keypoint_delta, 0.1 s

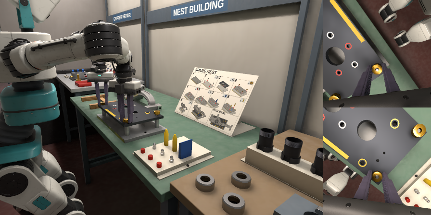R -152 310 826, 0 100 0, 91 0 -42, 30. L -324 310 1083, 0 100 0, -100 0 -10, 29. Base. Camera 384, 0 30 95, 100 0 0

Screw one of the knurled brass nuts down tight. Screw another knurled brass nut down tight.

R500500500530500495469500506 L500500500529500510472500490 B500500500
